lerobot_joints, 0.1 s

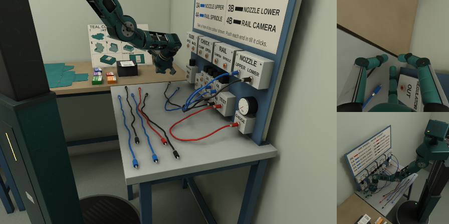R joints 15 28 53 42 -84 1, 630 -6 85, 72 27 -64, 61 -68 40, 27, tips 0 -22 152, 19 11 152, -19 11 153. Torso joints 840. Base. Camera -360 -697 444, 73 50 -46, 57 -82 2
{"j1.pos": 15.4, "j2.pos": 27.8, "j3.pos": 52.6, "j4.pos": 41.9, "j5.pos": -84.0, "j6.pos": 1.0, "grip.pos": 18, "thumb_x.pos": 0.0, "thumb_y.pos": -21.8, "thumb_z.pos": 152.5, "index_x.pos": 19.3, "index_y.pos": 11.1, "index_z.pos": 152.2, "middle_x.pos": -18.9, "middle_y.pos": 10.9, "middle_z.pos": 152.7, "t1.pos": 840.2, "forward.pos": 0.0, "left.pos": 0.0, "turn_left.pos": 0.0}

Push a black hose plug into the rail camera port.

{"j1.pos": 14.8, "j2.pos": 30.8, "j3.pos": 46.5, "j4.pos": 42.5, "j5.pos": -82.9, "j6.pos": -1.0, "grip.pos": 19, "thumb_x.pos": 0.0, "thumb_y.pos": -22.6, "thumb_z.pos": 152.3, "index_x.pos": 20.0, "index_y.pos": 11.4, "index_z.pos": 152.1, "middle_x.pos": -19.2, "middle_y.pos": 10.8, "middle_z.pos": 152.8, "t1.pos": 840.2, "forward.pos": 0.1, "left.pos": 0.0, "turn_left.pos": 0.0}
